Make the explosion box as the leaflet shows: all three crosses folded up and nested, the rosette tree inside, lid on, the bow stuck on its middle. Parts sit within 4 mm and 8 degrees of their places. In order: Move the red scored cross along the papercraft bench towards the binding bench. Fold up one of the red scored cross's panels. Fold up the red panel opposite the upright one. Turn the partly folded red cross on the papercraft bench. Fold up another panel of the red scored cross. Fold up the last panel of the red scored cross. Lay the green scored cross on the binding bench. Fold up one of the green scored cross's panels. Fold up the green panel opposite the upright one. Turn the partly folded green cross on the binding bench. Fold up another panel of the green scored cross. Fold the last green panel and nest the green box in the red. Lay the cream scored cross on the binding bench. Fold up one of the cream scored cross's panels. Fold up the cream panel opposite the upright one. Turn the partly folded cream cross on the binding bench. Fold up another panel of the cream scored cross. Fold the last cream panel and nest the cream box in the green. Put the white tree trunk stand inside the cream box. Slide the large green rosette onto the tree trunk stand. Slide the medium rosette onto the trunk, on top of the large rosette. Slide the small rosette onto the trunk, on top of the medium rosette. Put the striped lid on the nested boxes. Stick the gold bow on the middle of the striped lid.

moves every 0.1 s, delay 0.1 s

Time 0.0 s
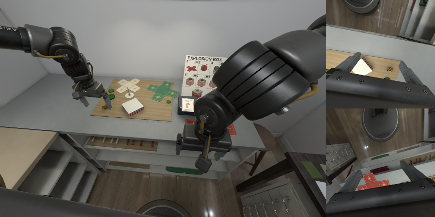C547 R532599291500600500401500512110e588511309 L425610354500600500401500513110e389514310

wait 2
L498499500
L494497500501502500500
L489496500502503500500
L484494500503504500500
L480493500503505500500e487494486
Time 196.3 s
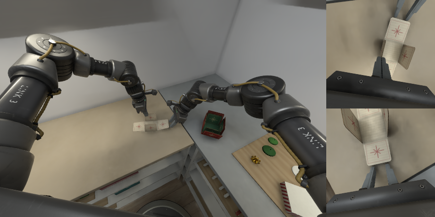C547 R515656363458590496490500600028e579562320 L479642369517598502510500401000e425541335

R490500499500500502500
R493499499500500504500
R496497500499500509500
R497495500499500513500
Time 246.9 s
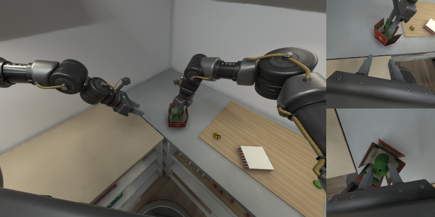C547 R526632369485598514571501571042e579544320 L478609349556577532549500413045e381538312

R502507500
R501506500
R500507500
R499507500
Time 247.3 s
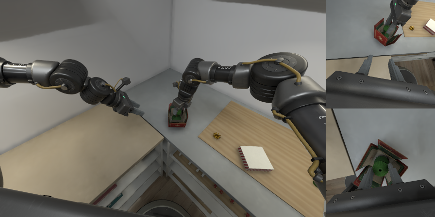C547 R525636370485598514571501571042e577546320 L478609349556577532549500413045e381538313

R500505500
hold
hold
R500500499
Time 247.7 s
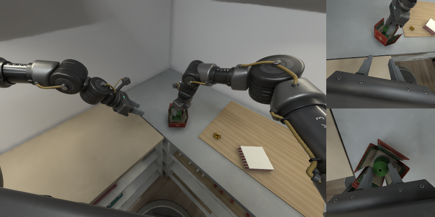C547 R525638370485598514571500571042e577548320 L478609349556577532549500413045e381538313

hold
R500503500
R500507500
R500512500
R500513500
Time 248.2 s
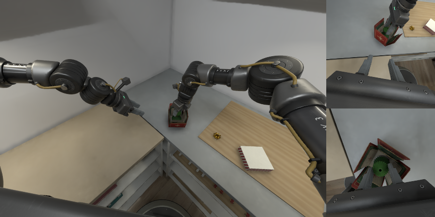C547 R525639370485598514571501571042e577549320 L478609349556577532549500413045e381538313

R500514500
R500513500
R500512499
R500509500
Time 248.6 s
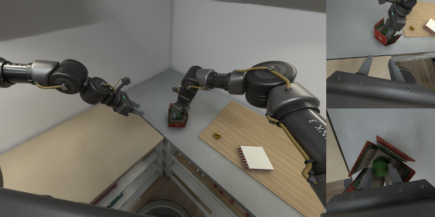C547 R525644370485598514571500571042e576552321 L478609349556577532549500413045e381538313

R500506500500500500511
R500503500
hold
hold
